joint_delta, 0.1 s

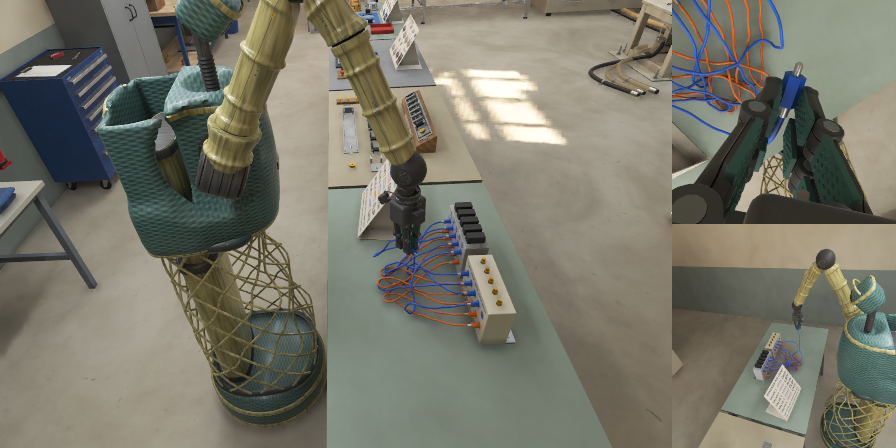R joints 155 0 -19 130 13 -24 30, 544 -376 350, 3 -5 -100, -87 -50 0, 13. Torso joints 834. Base. Camera 307 -1196 1141, 4 76 -65, 99 -10 -5

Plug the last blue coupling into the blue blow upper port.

R461563513443416515383487 B500500500
